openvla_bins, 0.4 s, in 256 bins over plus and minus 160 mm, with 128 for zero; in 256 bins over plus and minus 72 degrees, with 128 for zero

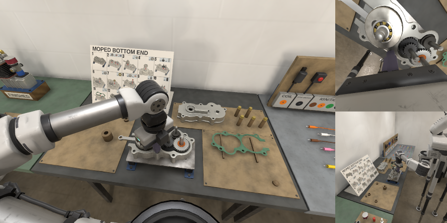R -37 124 519, 1 71 71, 74 -48 47, 0. Base. Camera 1388, 0 -70 -71

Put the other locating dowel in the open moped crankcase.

121 84 92 128 121 121 45 128 128 128
